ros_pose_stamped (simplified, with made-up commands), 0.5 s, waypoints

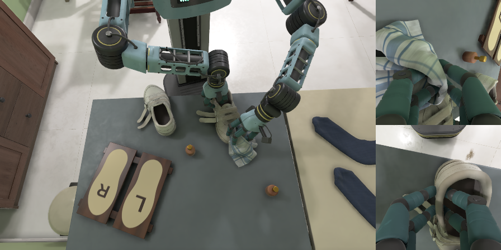R 429 -17 53, 0 0 -100, 2 100 0, 1, tips 18 -8 129, 19 8 130, -19 6 130, -19 -8 130. L 596 8 67, 12 -59 -80, -9 -81 58, 0, tips 20 4 132, 19 -10 133, -19 0 128, -19 12 134. Base. Camera 818 -168 795, -39 4 -92, 23 97 -6
right_pose: {position: {x: 0.4294, y: -0.0170, z: 0.0534}, orientation: {x: -0.012, y: -1.000, z: -0.002, w: 0.002}}
right_gripper: {position: 0.0007}
right_thumb: {thumb_x: 0.0184, thumb_y: -0.0084, thumb_z: 0.1289}
right_index: {index_x: 0.0186, index_y: 0.0085, index_z: 0.1296}
right_middle: {middle_x: -0.0186, middle_y: 0.0061, middle_z: 0.1303}
right_ring: {ring_x: -0.0186, ring_y: -0.0081, ring_z: 0.1300}
left_pose: {position: {x: 0.5959, y: 0.0075, z: 0.0668}, orientation: {x: 0.948, y: -0.026, z: 0.072, w: 0.309}}
left_gripper: {position: 0.0000}
left_thumb: {thumb_x: 0.0199, thumb_y: 0.0035, thumb_z: 0.1319}
left_index: {index_x: 0.0186, index_y: -0.0104, index_z: 0.1330}
left_middle: {middle_x: -0.0186, middle_y: -0.0001, middle_z: 0.1284}
left_ring: {ring_x: -0.0186, ring_y: 0.0117, ring_z: 0.1341}
base: {forward: 0.0000, left: 0.0000, turn_left: 0.000}

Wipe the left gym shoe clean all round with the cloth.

right_pose: {position: {x: 0.4288, y: -0.0165, z: 0.0510}, orientation: {x: -0.012, y: -1.000, z: -0.003, w: 0.002}}
right_gripper: {position: 0.0000}
right_thumb: {thumb_x: 0.0184, thumb_y: 0.0121, thumb_z: 0.1176}
right_index: {index_x: 0.0186, index_y: -0.0249, index_z: 0.1057}
right_middle: {middle_x: -0.0186, middle_y: -0.0298, middle_z: 0.1003}
right_ring: {ring_x: -0.0186, ring_y: 0.0249, ring_z: 0.1070}
left_pose: {position: {x: 0.5921, y: 0.0326, z: 0.0631}, orientation: {x: 0.948, y: -0.026, z: 0.075, w: 0.309}}
left_thumb: {thumb_x: 0.0189, thumb_y: -0.0249, thumb_z: 0.1125}
left_index: {index_x: 0.0186, index_y: 0.0321, index_z: 0.1010}
left_middle: {middle_x: -0.0186, middle_y: 0.0305, middle_z: 0.1043}
left_ring: {ring_x: -0.0186, ring_y: -0.0327, ring_z: 0.1002}
base: {forward: 0.0001, left: 0.0000, turn_left: 0.000}
